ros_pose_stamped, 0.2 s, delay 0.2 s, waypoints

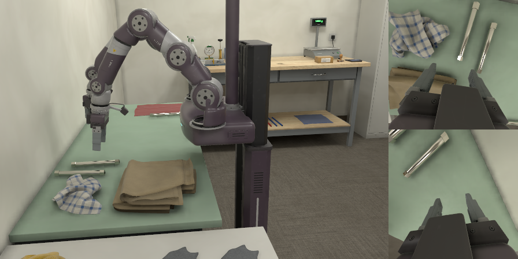R 532 -155 301, 8 -1 -100, 90 -43 8, 59. L 468 107 298, 14 0 -99, -2 -100 0, 81. Base. Camera 186 1349 759, -6 -94 -32, -100 7 -2
right_pose: {position: {x: 0.5323, y: -0.1554, z: 0.3007}, orientation: {x: 0.846, y: 0.532, z: 0.032, w: 0.025}}
right_gripper: {position: 0.0589}
left_pose: {position: {x: 0.4678, y: 0.1067, z: 0.2982}, orientation: {x: -0.998, y: 0.011, z: -0.069, w: 0.001}}
left_gripper: {position: 0.0808}
base: {forward: 0.0000, left: 0.0000, turn_left: 0.000}

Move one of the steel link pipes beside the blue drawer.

right_pose: {position: {x: 0.5310, y: -0.1286, z: 0.2914}, orientation: {x: 0.912, y: 0.409, z: 0.026, w: 0.016}}
right_gripper: {position: 0.0559}
left_pose: {position: {x: 0.4783, y: 0.1191, z: 0.2935}, orientation: {x: -0.998, y: 0.016, z: -0.053, w: 0.000}}
left_gripper: {position: 0.0748}
base: {forward: 0.0006, left: -0.0005, turn_left: 0.000}
